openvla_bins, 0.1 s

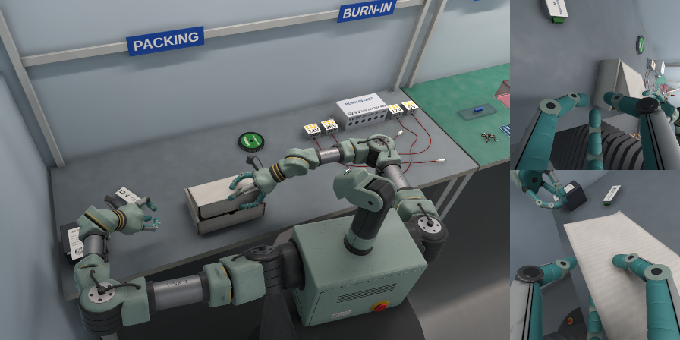R -63 89 1384, -83 48 28, 31 -1 95, 62, tips 0 -38 147, 35 16 146, -34 19 147. L -324 146 1304, 40 3 92, 16 -99 -4, 21, tips 0 23 146, 14 -8 145, -14 -8 145. Base. Camera 2006, 5 -67 -74

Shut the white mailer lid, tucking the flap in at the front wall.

129 130 128 124 131 129 109 128 128 128 128 128 128 128 128 128 118 136 121 131 116 121 10 128 128 128 129 128 128 127 128 128 128 128 128
